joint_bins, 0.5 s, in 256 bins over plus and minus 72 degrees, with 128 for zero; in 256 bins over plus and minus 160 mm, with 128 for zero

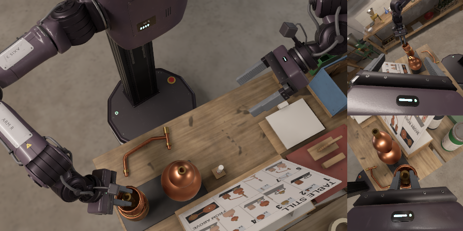R joints 114 80 -110 98 -64 23 60, 522 -356 1055, 32 44 -84, 81 -59 0, 23. L joints 113 33 -81 73 -66 56 27, 536 2 1331, -13 -84 -53, -78 42 -47, 110. Torso joints 760. Base. Camera 721 -323 2022, -32 21 -93, 56 83 -1

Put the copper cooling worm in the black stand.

125 128 127 128 131 127 128 0 128 128 128 128 128 128 128 255 128 128 128 128
